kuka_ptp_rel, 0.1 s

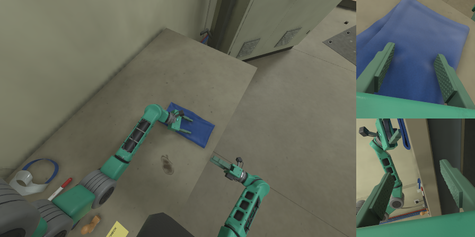R joints 17 -11 31 50 126 -132 26, 380 -114 835, -1 99 -10, 0 -10 -99, 78. L joints 5 -25 41 73 79 -88 126, 466 89 848, 33 -75 -57, -91 -40 0, 66. Torso joints 340. Base. Camera 247 31 1537, 30 20 -93, 55 -83 0

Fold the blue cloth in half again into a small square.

L: PTP_REL {A1 -1.88, A2 -2.14, A3 0.17, A4 1.85, A5 -1.07, A6 2.01, A7 0.32}
L: GRIP(66.4)
